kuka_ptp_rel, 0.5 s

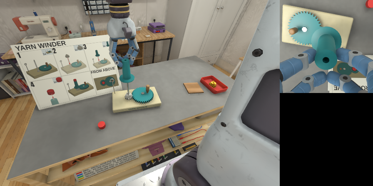R joints -10 3 107 0 69 -83, 735 78 230, 0 1 -100, -5 100 1, 24, tips 19 -20 146, 18 20 146, -18 7 143, -18 -7 143. Torso joints 314. Camera 318 162 451, 68 -24 -69, -34 -94 0

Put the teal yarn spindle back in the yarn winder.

PTP_REL {A1 0.01, A2 0.19, A3 0.68, A4 0.00, A5 -0.87, A6 -0.02}
GRIP(8.4)
